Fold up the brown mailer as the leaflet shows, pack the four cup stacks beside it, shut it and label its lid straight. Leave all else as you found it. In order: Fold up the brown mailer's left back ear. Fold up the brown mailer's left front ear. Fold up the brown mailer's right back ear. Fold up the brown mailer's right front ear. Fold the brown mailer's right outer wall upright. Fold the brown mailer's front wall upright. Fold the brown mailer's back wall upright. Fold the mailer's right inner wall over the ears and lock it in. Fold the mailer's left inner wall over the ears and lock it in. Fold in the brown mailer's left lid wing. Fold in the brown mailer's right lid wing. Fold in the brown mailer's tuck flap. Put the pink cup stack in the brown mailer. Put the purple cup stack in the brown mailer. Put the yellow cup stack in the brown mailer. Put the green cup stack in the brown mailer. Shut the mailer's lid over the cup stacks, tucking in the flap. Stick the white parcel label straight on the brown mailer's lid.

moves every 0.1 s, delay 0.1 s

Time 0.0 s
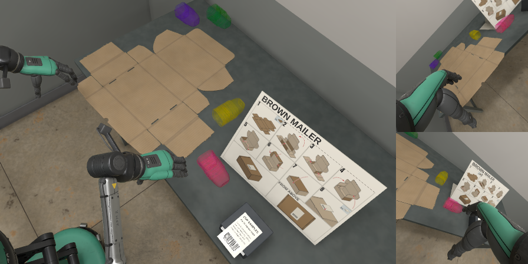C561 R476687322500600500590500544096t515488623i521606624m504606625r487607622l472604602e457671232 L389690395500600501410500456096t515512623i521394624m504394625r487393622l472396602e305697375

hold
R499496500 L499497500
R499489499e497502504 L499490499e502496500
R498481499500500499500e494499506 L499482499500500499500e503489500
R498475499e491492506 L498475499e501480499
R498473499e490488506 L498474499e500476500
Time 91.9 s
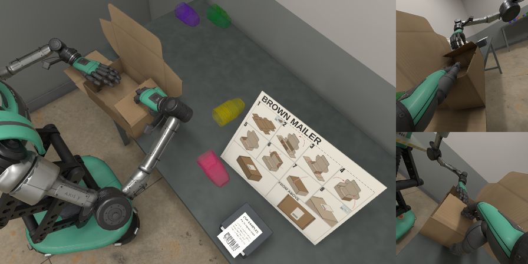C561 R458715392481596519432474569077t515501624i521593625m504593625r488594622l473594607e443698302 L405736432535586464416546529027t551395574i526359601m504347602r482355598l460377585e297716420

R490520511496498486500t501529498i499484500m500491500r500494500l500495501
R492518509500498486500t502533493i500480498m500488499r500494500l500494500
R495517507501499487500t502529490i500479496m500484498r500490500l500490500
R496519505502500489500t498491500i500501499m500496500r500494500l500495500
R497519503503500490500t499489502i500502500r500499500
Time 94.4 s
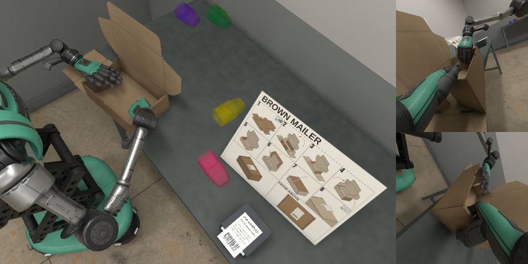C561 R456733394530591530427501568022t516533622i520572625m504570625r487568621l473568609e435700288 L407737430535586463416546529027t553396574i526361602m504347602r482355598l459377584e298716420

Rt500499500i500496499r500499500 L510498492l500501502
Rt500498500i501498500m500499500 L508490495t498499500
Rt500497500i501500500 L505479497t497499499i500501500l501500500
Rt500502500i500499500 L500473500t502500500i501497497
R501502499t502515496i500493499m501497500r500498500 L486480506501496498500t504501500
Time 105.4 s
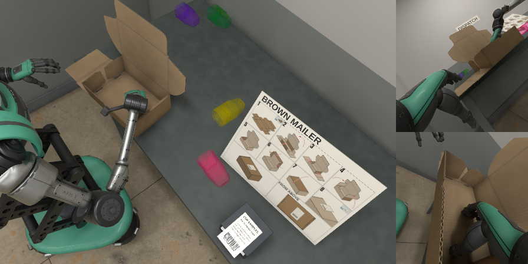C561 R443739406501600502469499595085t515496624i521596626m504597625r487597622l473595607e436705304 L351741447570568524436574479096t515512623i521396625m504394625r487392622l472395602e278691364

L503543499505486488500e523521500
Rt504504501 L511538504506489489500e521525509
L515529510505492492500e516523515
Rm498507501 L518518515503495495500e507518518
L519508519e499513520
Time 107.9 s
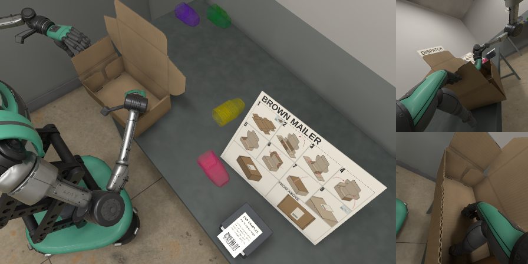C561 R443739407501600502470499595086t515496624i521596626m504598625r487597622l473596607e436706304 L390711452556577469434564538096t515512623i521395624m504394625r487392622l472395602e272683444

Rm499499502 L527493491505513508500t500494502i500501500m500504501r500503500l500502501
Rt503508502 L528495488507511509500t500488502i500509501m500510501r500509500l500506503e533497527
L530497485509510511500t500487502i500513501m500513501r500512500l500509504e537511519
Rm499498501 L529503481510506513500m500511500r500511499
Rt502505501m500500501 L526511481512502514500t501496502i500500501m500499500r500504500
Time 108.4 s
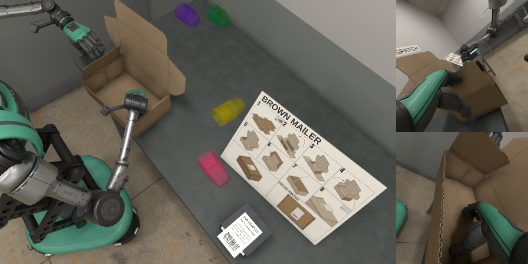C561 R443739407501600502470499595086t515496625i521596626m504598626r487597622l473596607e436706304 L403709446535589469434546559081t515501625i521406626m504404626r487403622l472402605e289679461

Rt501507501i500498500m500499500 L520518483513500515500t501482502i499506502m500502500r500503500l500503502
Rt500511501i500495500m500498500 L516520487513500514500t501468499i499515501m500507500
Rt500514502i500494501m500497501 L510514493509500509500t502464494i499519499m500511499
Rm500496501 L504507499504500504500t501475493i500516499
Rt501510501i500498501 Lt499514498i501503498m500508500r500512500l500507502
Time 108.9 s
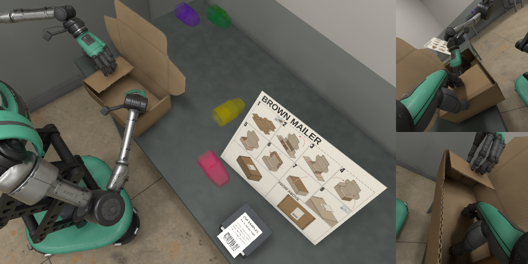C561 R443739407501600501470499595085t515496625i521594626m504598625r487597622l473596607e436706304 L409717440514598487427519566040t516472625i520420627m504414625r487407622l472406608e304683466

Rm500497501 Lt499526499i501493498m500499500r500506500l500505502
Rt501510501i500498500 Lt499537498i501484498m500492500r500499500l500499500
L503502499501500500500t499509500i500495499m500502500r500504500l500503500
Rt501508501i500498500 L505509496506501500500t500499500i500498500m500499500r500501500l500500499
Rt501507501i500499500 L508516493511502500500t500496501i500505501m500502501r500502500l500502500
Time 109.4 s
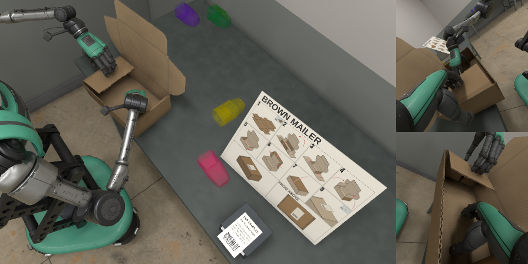C561 R443739407501600501470499595084t515497625i521594626m504598625r487597622l472596606e436706304 L410718440514598489427518566069t515497624i521412625m504414625r487414622l472412610e305683466

Rt501506501i501500500 L508518493513502500500t500495501i500507501m500505501r500503500l500500499
Rt501504501i500501500m500498501 L506517495513501500500t500496500i500506500r500505500l500500499
Rt501503501 L502516498512500499500t500496500i500505500m500504500l500499499
Ri500502500 L500515500511500498500t500495500i499500500m500501500r500506500l499500498
Ri500501500 L499514501510499497500t500491500i500499500m500499500r500509500l499503498
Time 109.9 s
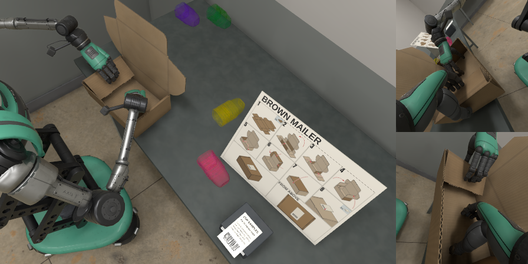C561 R442739407501600501470499595084t515497625i521594626m504598625r487597622l472597606e436706304 L412726438516598510429504570055t515490624i521420625m504420625r487419622l474418611e308686465

Rt501506501i501500500 L499513502509499497500t500489500m500499500r500505500l499495498
Rt501508501i500498500m501497501 L498511502507499497500t500489500r500506500l499491499
Rt501509501 L498508502505500497500t501496499i500505500m500503499r500500499l500499500
L499507502504500496500t501499499i500506500l501500500
L499508502504500496500t501496499i500509500m500506500r500501500l501500500
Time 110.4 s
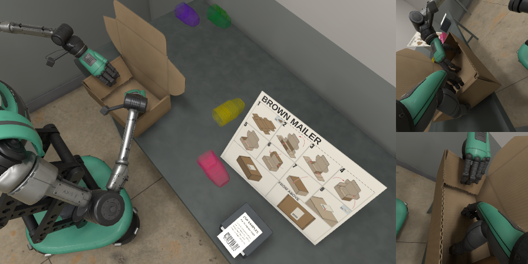C561 R442739407501600501470499595084t515497625i521594626m504598625r487597622l472597606e436706304 L411730438522595523428500570046t515481624i521420625m504421625r487427622l472414610e304686464

Rt501507501 L498508503504500497500t501495499m500504500l500499500
Ri500499501m500497501 L498507503504500497500i500503500l500499500
Rt500505500 L498506503504500497500t500495500i500503500m500503500r500503500
Ri501500500m500498501 L498505503503500497500t500494500i500503500m500503500
Rt501507501i500499500 L499504503t500494500i500505500m500503500
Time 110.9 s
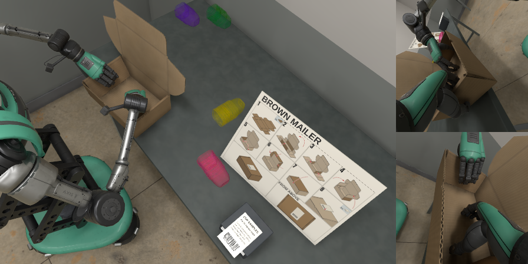C561 R443739407501600501470499595084t515497624i521594626m504598625r487597622l472597606e436706304 L410732439529591529428500570035t515476624i521427625m504427625r487429622l473413609e300685463

Rm500497500 L499503503t501493499i500506500m500504500r500503500
Rt501506501i500500499 L499502504t501492498i500507499m500504499r500503500
Rt501504501i500501500 L499502504t501491498i500508498m500504499r500504500
Rt501503501m500498501 L499502503t501491498i500508498m500504499r500503500
L499501503t501492498i500509498m500504500
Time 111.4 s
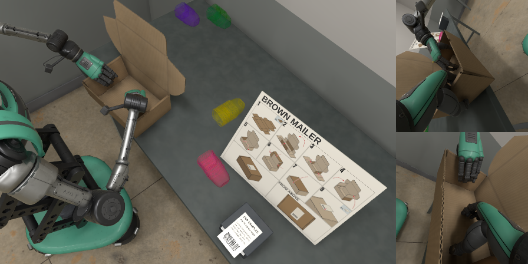C561 R443740407501600501470499595084t515497624i521594626m504598624r487597622l472597606e436706304 L409733440530591530428501570024t515470623i521430625m504432624r487434622l473413609e298684463

Rt500502500 L499501503t501491498i500510498
Rt500504501 L499502504t501490497i500511498m500505499r500502500
Rt501508501i500499500m500496501 Lt501489497i500512497m500506498
Rt501507501 L499502503t502488497i499513497r500504499
Rt501508501 Lt502487496i499514496m500507498
Ri500498500 Lt502486496r500505498
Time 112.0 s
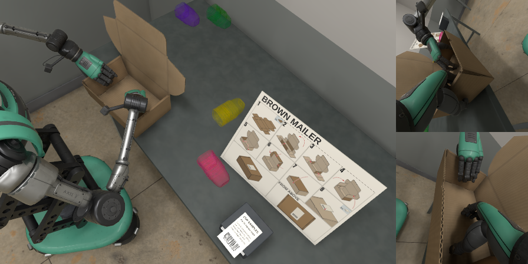C561 R443739407501600501470499595084t515497625i521594626m504598625r487597622l472597606e436706304 L409733440530591530429501570021t515468623i521431625m504433625r487435622l473413609e298683464

Rt501507501 Lt502485495i500515496
Ri500499500m500497501 Lt502484495m501507498
Rt500506501 Li500516496m501508498r501504499l500501500
Rt500505501 Lt502482494
Rt500504501i500501500 Li499517495m500508497
Lt503480493
Lt503480492i499518494m500509496l500501500
Rt501506500i500499500 Lt503479492
Rt501508501m500496501 Lt503478491i500519494r500505498
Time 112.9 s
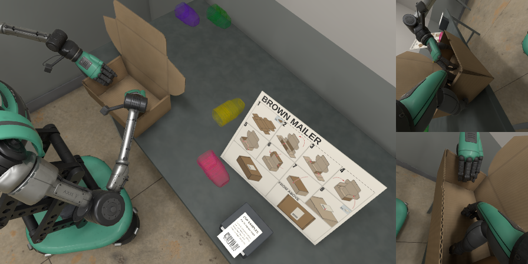C561 R442739407501600501470499595084t515497625i521594626m504598625r487597622l472597606e436706304 L409733440530591530429501570020t515467623i520431625m504433625r488436622l472414609e298683464

Rt501509501i500498501
Rt501507501i500499500m500497501 Lt503476490i500520494m501510497l500501500
Rt501505501
Lt503474489i499521493
hold
Rt500504500i500501500 Lt504473488i499522493m500511496l500501500
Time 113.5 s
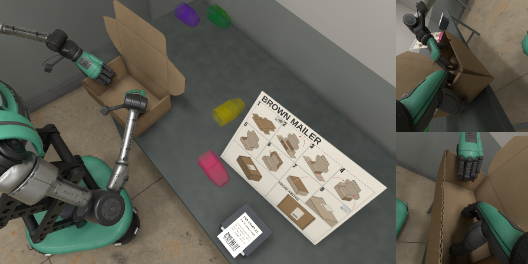C561 R442739407501600501470499595084t515497625i521594626m504598625r487597622l472597606e436706304 L409733440530591530429501570019t515467623i521432625m504433625r487436621l472416610e298683464

Rt500503500m500498501
hold
Rt500502501
Ri500502500 Lt504471487i499522492m500512496l500501500
hold
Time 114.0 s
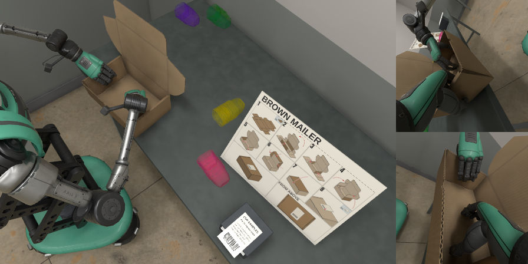C561 R442740407501600501470499595085t514496624i521594626m504598625r487597622l472597606e436706304 L408733441530591530429501570016t515466622i521435625m504436624r487437621l472417610e298683464

hold
Rt501505501i500499500
Rt501509501i500497500m501497501 Lt504473487i500518493m501509496r501503500l500501500
L502500499500500500500t504474488i500515494m501508497
L503500499
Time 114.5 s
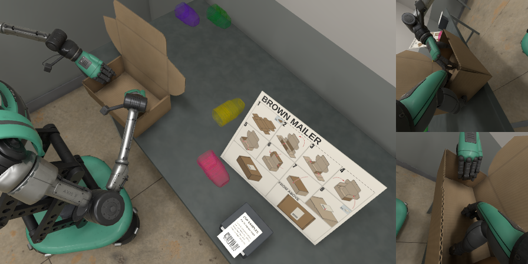C561 R442740407501600501470499595085t514496625i521595626m503597624r487597622l472597606e436706304 L408734441529591530428500570004t515461621i520442623m504441623r488440620l472418610e297682464

Rt501508501m500498501 Li500515494r500502499
Rt501506501i500499500 Lt504474488m500508497
Rt501505501 Lr500502499
Rt501503500i501500500m500499501 Lt504476489i500513495
Ri500501500 L503506499t503482493i500510497m501505498r500501500
L503512499t503487496i500507498m501504499r499500500
Rt501503501 L502517499t502489496i500505498m501503499
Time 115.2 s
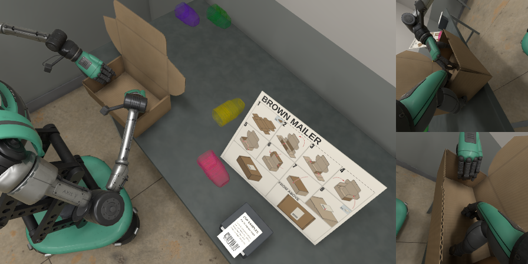C561 R442740407501600501470499595086t514496624i521595625m503598624r487597622l472597606e436706304 L408734441530590531428500570004t514462622i520443623m504442623r488442620l472419610e297682464

R501512498t501502501 L502521500i500504499m500501500r500499501l500499500
R501513498 L502519500t503489496i500503499
Rm501499501 L502516500t504490497i500502500m500500501
L502517501t504491498m500499501l500499500
L502517501t504491498i501501500r500501500
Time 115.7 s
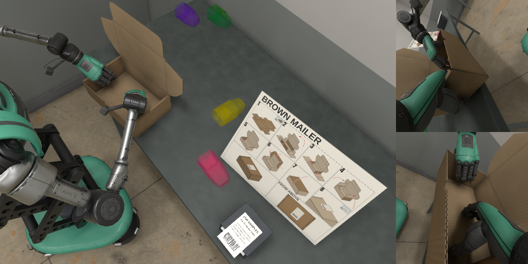C561 R442740407501600501470500595085t514496624i520596625m503598624r487597622l472597606e436706304 L408737441530590530428501569006t512464622i520444623m504442624r488440621l472418610e298684463

Lt504491498
L501517501t504491498l500499500
hold
L501517502
Lt505491498
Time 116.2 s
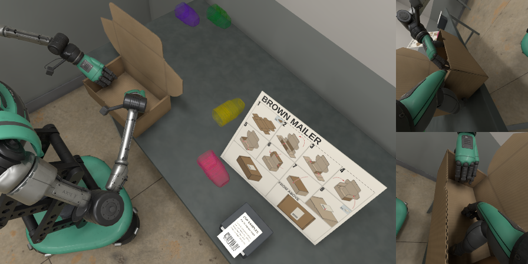C561 R442740407501600501470500595086t514496624i520596625m503598624r487597622l472597606e436706304 L408738441529591529428501570007t511465623i521444624m504442624r488441621l472416610e298684463

Ll501499500
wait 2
R501511498 L501514502t505487496i499502499m500501499r500501500
R501509498 L501512502t506476490i499508497m500504498r500502499
R501508498 L502509502t508468484i499513494m500506497r500504499
R502506498 L503507503t508468484
R505505502499501501500 L510506507502502499500t507468484i500514494m500506498
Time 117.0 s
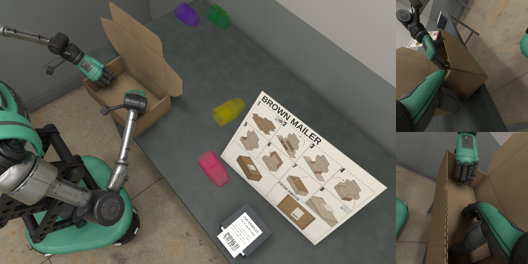C561 R442740407501600501470500595085t514497624i521596625m503598624r487597622l472597606e436706304 L408737441529591529428500570005t512463623i520444623m504443623r488443621l473415610e298684463

R510505506499502501500 L517505513501503499500r500503499
R514505510499503501500t500502500 L522505518501504499500i499514494
R517505513499503501500 L524506520501504499500m500507497
R518505515499503500500t499502500 L524506521501504499500
R518505515499504500500 L523505521500504499500t507469484r501505498
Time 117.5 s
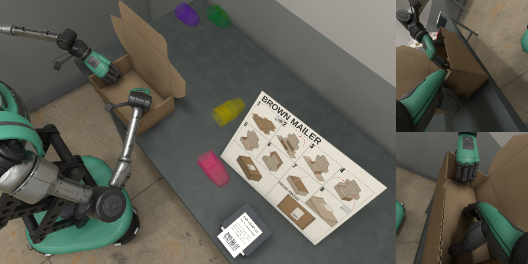C561 R447739410500600501474499597085t516496624i521596625m504595625r487597622l472597606e437706307 L415737446531591528432500573004t512462623i521444624m504443624r487442621l473415610e304687464

R518505514499504500500 L523505520500503499500
R518505514499504500500 L524505520501503499500
R519505514499504500500 L523505519501504499500
R517505514499504500500 L522505518501504499500
R512505509 L515505513
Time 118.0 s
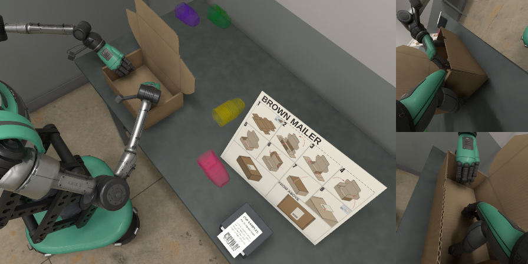C561 R456739417500600501481499598084t516496624i521596625m505595625r487597622l472597606e439705315 L426737455533591526437500578004t512462623i520444624m504443624r488443621l473415610e315690464

hold
hold
hold
R501506500
R501509500
R502511500
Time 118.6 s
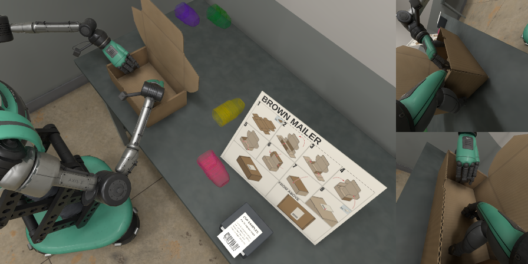C561 R459739419501600501483499599084t516496624i521596625m505595625r487597622l472597606e439704318 L430737458533591525439500579004t512462623i520444624m504443624r488443621l473415610e319690464

R502512500
hold
hold
R502513499
Lm501508496r500504499e499511493
L502506502e500520485
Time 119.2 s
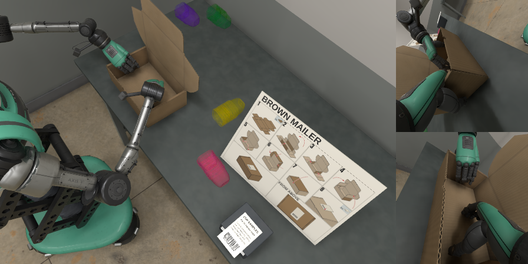C561 R459740420501600501483499599085t516495624i521596625m505594624r487597622l472597606e439704318 L430737458533591525439500579004t512462623i520444624m504443624r488443621l473415610e319690464

L502506501e501525480
Le503526477
Le505526475
Le506525475
L502506501500500500500
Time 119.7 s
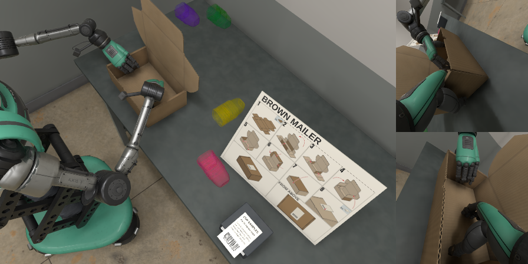C561 R459740420501600501483499599085t516495624i521596625m505594624r487597622l472597606e439704318 L430737458533591526439500579004t512462623i520444624m504443624r488443621l473415610e320701455

Le501508491
hold
L502506501501500499500
hold
L502501501500500500500
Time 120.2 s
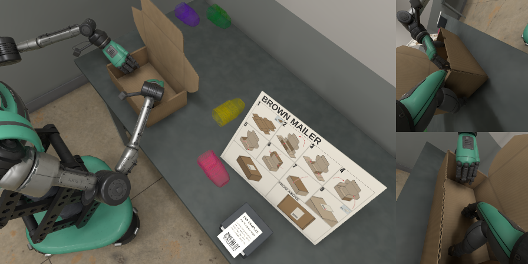C561 R459740420501600501483499599085t516494624i521596625m505594624r487597622l472597606e439704318 L430737458533591526439500579004t512462623i520444624m504443624r488443621l473415610e322705451

hold
Lr501505498
L502502501
L502502501500500500500t506473488i500513495m500507497
Lt503488496i500505498m500503499r500502499
Lt500501500i500499500m500499500r499500500
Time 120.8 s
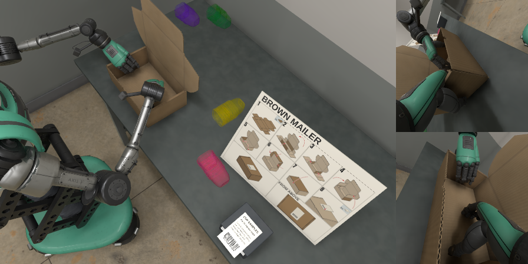C561 R459740420501600501483499599085t517494624i521596625m505593624r487597622l472597606e439704318 L430737458532591525439500579004t512462623i520444624m504443624r488443621l473415610e322705451

Lr500498500l500499500
Lt500501500i500498500m500498500r500498500l500497500
Lt500501500i500498500m500498500r500497500l500496500
Lt500504500i500495500m500495500r500495500l501498500
Lt502513500i500488501m500489501r500491500l500494498
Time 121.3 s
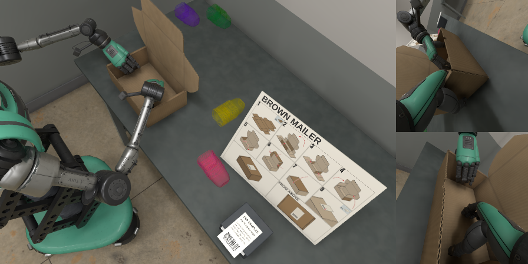C561 R459740420501600501483499599085t516494624i521596625m505593624r487597622l472597606e439704318 L430737458533591525439500579010t512466623i520441624m504440624r488440621l472411609e322705451

Lt502518501i500483501m500485501r500487500l500492497
Lt502516501i500484501m500485501l499488495
Lr500488500
Lt501505500m500495500l500497498
Lt501502500i501499500m500498500l500501500
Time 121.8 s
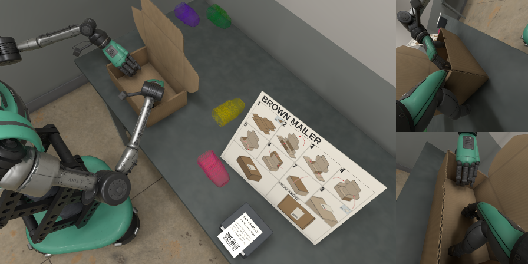C561 R459740420501600501483499599085t516494624i521596625m505593624r487597622l472597606e439704318 L430737458533591525439500579047t514484624i520422625m504422625r488424621l472400605e322705451

Ll500503501
Ll501504502
Ll500503502
Ll500504502
hold
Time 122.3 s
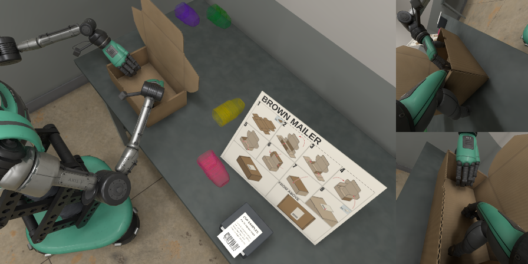C561 R459740420501600501483499599085t516494624i521596625m505593624r487597622l472597606e439704318 L430737458533591525439500579050t515486624i521421625m504421625r488420621l472404607e322705451

Ll500504501
Ll500503501
L502502502t500502500i500498500m500498500r500498500
L502496501500500501500t500507500i500492500m500492500r500492500l500496499
L503488500498501502500t500510500i500490500m500490500r500490500l500494498
L505481500497501503500l500496498
L505477500497501504500t500501500i499500500m500499500r499500500l501503501
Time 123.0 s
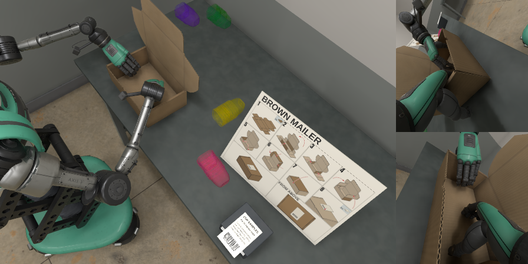C561 R459740420501600501483499599085t517494624i521596625m505593624r487597622l472597606e439704318 L430735458532592524439500579062t515491624i521415625m504415625r488414622l472405607e323705451

L504475500497502505500t500503500i500497500m500497500r500497500l500499500
L504474500496502506500t500508500i500491500m500492500r500492500l500494497
L504471502493501508500t500514500i500485500m500486500r501488500l500490495
L503467504491499510500t500516499i500488500m500484500r500484500l500492496
L498469510489497508500r500489500l500496498
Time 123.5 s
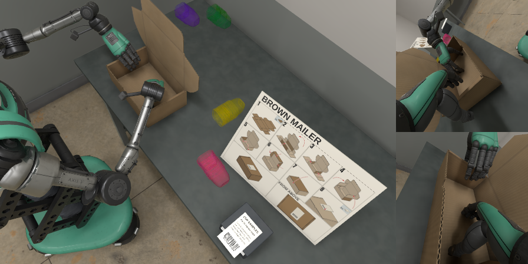C561 R459740420501600501483499599085t517494624i521596625m505593624r487597622l472597606e439704318 L431721457523596517441500581083t515502625i521403626m504404625r488404622l472400604e331700456

L492476515488495504500i500496499
L486484521488493499500
L482490525488491496500
L481493526487490494500
L481494526487489493500t501500500
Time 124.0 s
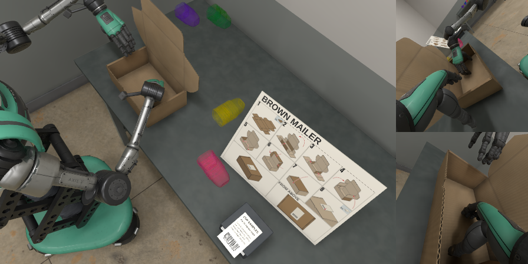C561 R459740420501600501483499598085t517494624i521596625m505593624r487597622l472597606e439704318 L425709465518598499433514573096t515512623i521395624m504394625r487393622l472396602e331696459

L481494526488489493500
L482494527488489493500
L487495528489490493500
L493496528490490492500t499500500
L502497529491490490500
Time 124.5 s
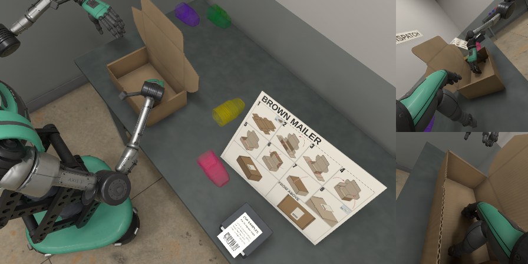C561 R459740420501600501483499599085t517494624i521596625m505593624r487597622l472597606e439704318 L415705478533593482425538554096t516512623i521394624m504393625r487393622l472396602e321699458

L510499530492489489500
L517500531493489489500
L521501531494490489500
L526500529495491489500
L530501525496492491500
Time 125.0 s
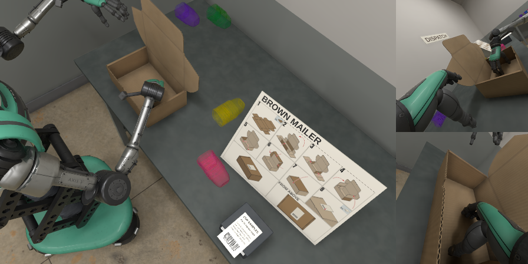C561 R459740420501600501483499599085t517494624i521596625m505593624r487597622l472597606e439704318 L421703493555581477426559533096t515512623i521394624m504393625r487393622l472396602e325700456

L535501510498494494500
L538501493
L523502483
L500501481
R501513498 L482502481500498500500
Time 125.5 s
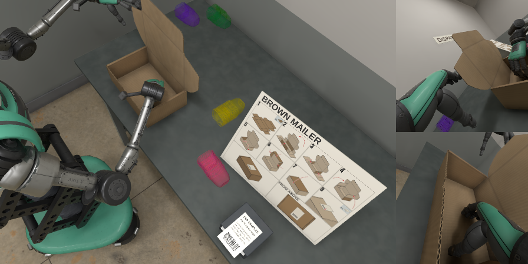C561 R459740420501600501483499598085t517494624i521596625m505593624r487597622l472597606e439704318 L436702495564574479430567524096t515512623i521394624m504393625r487393622l472396602e336700454

L478502480500496500500
L479504479500494500500
L481504478500492500500
L484505475500490501500i501498499
L488505472499489501500
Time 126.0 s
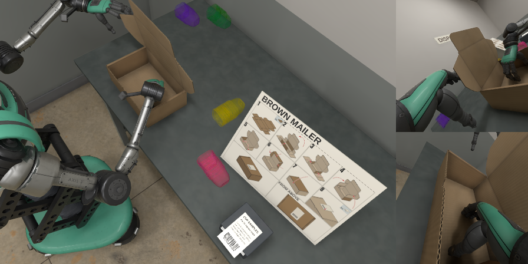C561 R459740420501600501483499599085t516494624i521596625m505593624r487597622l472597606e439704318 L425704484566574485428567518096t515512623i520395624m504393625r487393622l472396602e320710445

L494504470500488501500i502499500
L499502470500488501500
L505500470500488502500i502497499e489510473
L510498470500488503500i502497499e499510474
L516497471500488503500e510511475
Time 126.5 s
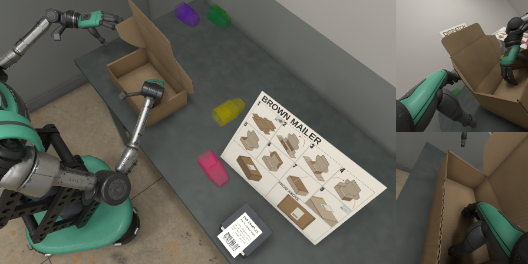C561 R459740420501600501483499599085t516494624i521596625m505593624r487597622l472597606e439704318 L422705470566575500425566501096t515512623i520395624m504393625r487393622l472396602e308716430

L520496473500489504500e519511474
L524496476500489504500e527510476
L527496479500489504500e527506484
L530497483500487504500i503499500e529504489
L532497487500484504500e533503490
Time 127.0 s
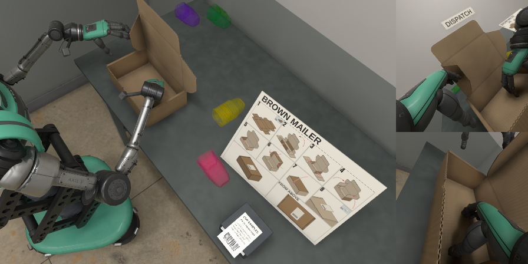C561 R459740420501600501483499599085t516494624i520596625m505593624r487597622l472597606e439704318 L430702457560579513423562483096t515512623i521394624m504393625r487393622l472396602e317721418

L533498491499483504500e537501489
L534499495499483503500e539499490
L534500500500485503500e536496499
L533501504500488502500i500499500e532493510
L524501505500492502500e521494511
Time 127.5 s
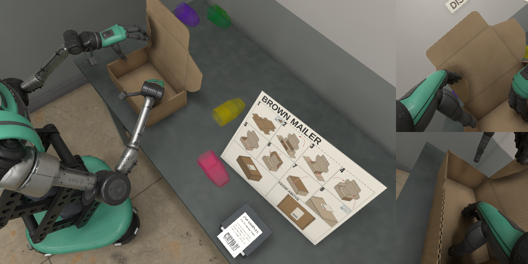C561 R459740420501600501483499599085t516494624i520596625m505593624r487597622l472597606e439704318 L445701453550582528429558460096t515512623i523394624m504393625r488393622l472396602e335721413

L511501504500497501500
Li499498499
hold
hold
hold
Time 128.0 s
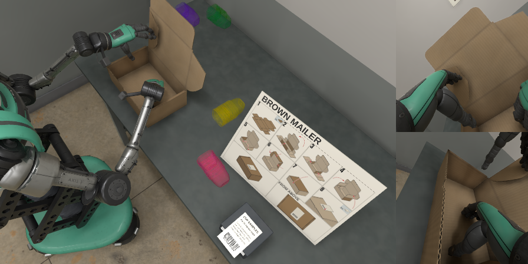C561 R459740420501600501483499599085t516494624i520596625m505593624r487597622l472597606e439704318 L451700454548582531431557455096t515512623i522396625m504394625r488393622l472396602e340719416

hold
L503503502i500496498
hold
hold
Li500498499
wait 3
Li500496499
hold
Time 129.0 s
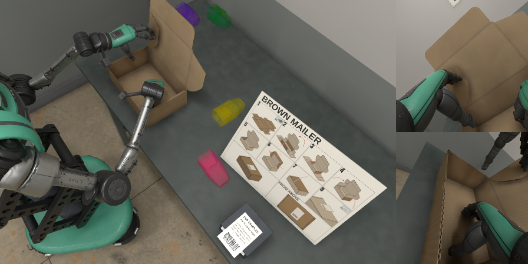C561 R459740420501600501483499599085t516494624i520596625m505593624r487597622l472597606e439704318 L451701455548582531431557455096t515512623i521398625m504394625r488393622l472396602e340719416

Lm501499500
hold
L492499500499502502500e490499513
L475495496497507504500i500498499e473497534
L466493498496513505500m499500500e465495541
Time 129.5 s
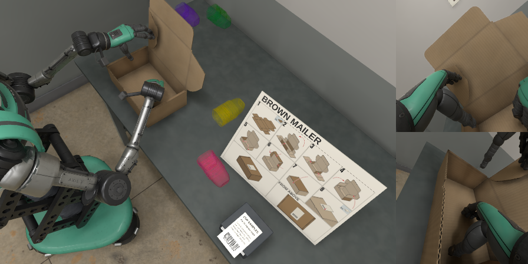C561 R459740420501600501483499599085t516494624i521596625m505594624r487597622l472597606e439704318 L448700454547583530429556456096t515512623i521395624m505393625r488393622l472396602e339719418

L470496505496516506500e468492536
L476497512497517506500
L479497514498517505500i500499500
L477497519498517505500
L474497526497517505500
